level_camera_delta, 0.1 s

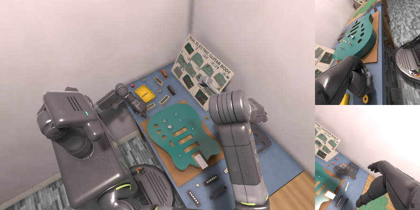R 205 550 281, 0 100 0, 86 0 51, 96, tips 15 -12 123, 21 106 124, 4 106 125, -13 107 122, -28 104 102. L -203 1061 615, 0 100 0, -87 0 50, 7, tips 18 -31 106, 18 -62 108, 7 -43 70, -10 -40 62, -21 -39 56. Base. Camera 1890, -7 84 54, 100 9 0

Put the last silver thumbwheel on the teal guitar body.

R500500500500500500500 L511469497500496500493t500494497i502509496m500500497r500500497l500500499 B500500500
